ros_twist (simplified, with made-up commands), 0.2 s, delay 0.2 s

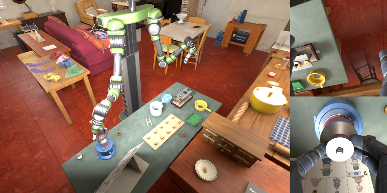R 459 -720 957, -1 1 -100, -20 98 1, 33, tips 0 -25 145, 12 25 146, -12 25 146. L 385 479 1068, 0 0 -100, 34 94 0, 126, tips 0 75 145, 12 -74 147, -12 -74 147. Base. Camera 1136 -902 1875, -56 51 -66, 69 72 -3

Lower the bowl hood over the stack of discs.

right_twist: {linear: {x: 0.000, y: 0.000, z: 0.000}, angular: {x: 0.00, y: 0.00, z: 0.00}}
right_gripper: {position: 0.037}
right_thumb: {thumb_x: 0.000, thumb_y: -0.041, thumb_z: 0.007}
right_index: {index_x: 0.000, index_y: 0.029, index_z: 0.004}
right_middle: {middle_x: 0.000, middle_y: 0.039, middle_z: 0.009}
left_twist: {linear: {x: 0.000, y: 0.000, z: 0.000}, angular: {x: 0.00, y: 0.00, z: 0.00}}
left_gripper: {position: 0.126}
left_thumb: {thumb_x: 0.000, thumb_y: 0.000, thumb_z: 0.000}
left_index: {index_x: 0.000, index_y: 0.000, index_z: 0.000}
left_middle: {middle_x: 0.000, middle_y: 0.000, middle_z: 0.000}
cmd_vel: {linear: {x: 0.000, y: 0.000}, angular: {z: 0.00}}
